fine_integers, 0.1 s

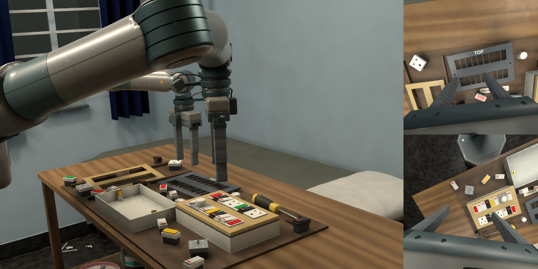R 526 -353 217, -1 -1 -100, 52 85 -1, 128. L 716 101 101, -1 0 -100, 2 -100 0, 78. Base. Camera -80 -1215 544, 53 81 -23, 83 -56 -6
52557,-35296,21726,-8525,-30120,174,12800,71582,10094,10143,31405,344,-204,7842,0,0,0

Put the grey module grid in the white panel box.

58150,-30725,17874,-11161,-29378,8,12800,75230,5858,6809,31411,1304,-93,7842,-1,-9,-2
